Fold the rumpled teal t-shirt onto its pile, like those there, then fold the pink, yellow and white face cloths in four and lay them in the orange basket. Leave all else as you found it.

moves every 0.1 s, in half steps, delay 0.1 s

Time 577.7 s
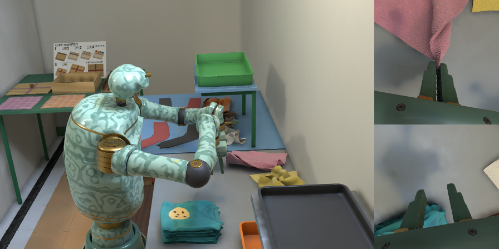C524 R515727631514599500599486490033e495685561 L525738693519598500502499400004e480711749

L425508496507536499500e479510523
L423512495507536499500e478510520
L421516495507536499500e476508519
L419520494507536499500e479502523
L423522495507534499500e481500519
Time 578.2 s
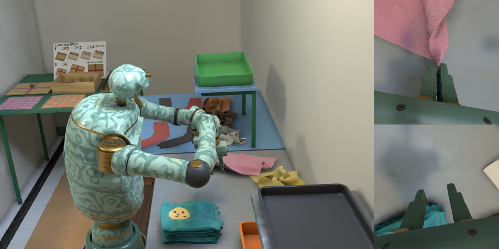C524 R515727631514599500599486490033e495685561 L505742692521598500470506405004e474713755

L452514496504522500500
L482504499
L496502500
hold
hold
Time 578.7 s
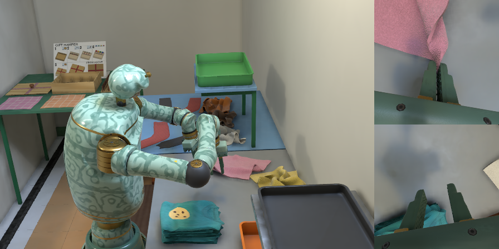C524 R516727631514599500599486490033e495685561 L497744691521598500458509410004e471714758

hold
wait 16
R513502514498486499500
R527506526497472496500
R532508533496466495500
R534510534497464494500
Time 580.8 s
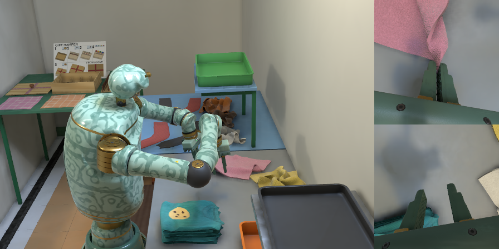C524 R520729636516599500599484507033e497688566 L497744691521598500458509410004e471714758

R533512536498464495500
R533514536498466495500
R533514536497466494500e502536542
R532516538497464494497
R532518538498464495500
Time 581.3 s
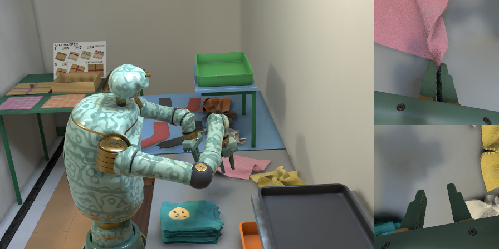C524 R528732645518598503592482536032e498695574 L497744691521598500458509410004e471714758

R532518538498466495500
R532518538497466494500
R531520540497466494500
R533522543497466494500
R536526547495466493500
